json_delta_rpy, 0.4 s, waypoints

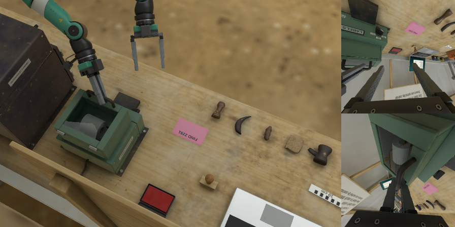R 348 210 235, 72 39 -57, -68 27 -68, 12. L 218 355 266, 80 16 -58, -19 98 0, 80. Base. Camera 914 544 1277, -45 -9 -89, -10 99 -4

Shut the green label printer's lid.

{"right": {"position": {"x": -1.0, "y": 1.7, "z": -0.9}, "rotation": {"roll": -0.1, "pitch": 0.6, "yaw": 0.2}, "grip": 0.00}, "left": {"position": {"x": -1.5, "y": 2.6, "z": 1.0}, "rotation": {"roll": 0.1, "pitch": 0.0, "yaw": 0.0}}, "base": {"forward": 0.3, "left": 0.5, "turn_left": 0.0}}
